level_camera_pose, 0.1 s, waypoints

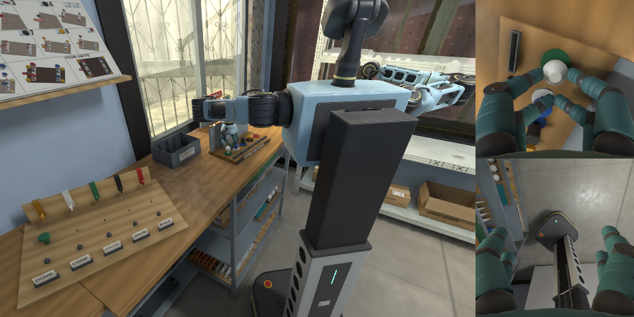R 563 406 1040, 0 100 0, 83 0 -56, 112, tips 19 -66 131, 19 66 131, -19 66 131, -19 -66 131. L -44 608 1140, 0 100 0, -94 0 35, 24, tips 19 21 131, 19 -20 130, -19 -7 127, -19 6 126. Base. Camera 676, 0 52 86, 100 0 0
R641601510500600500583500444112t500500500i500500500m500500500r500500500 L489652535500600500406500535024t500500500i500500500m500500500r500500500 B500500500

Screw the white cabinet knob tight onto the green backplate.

R640601510500600500582500443112 L492653532500600500464500593010t500487496i500519493m500505497r500495497 B500499499
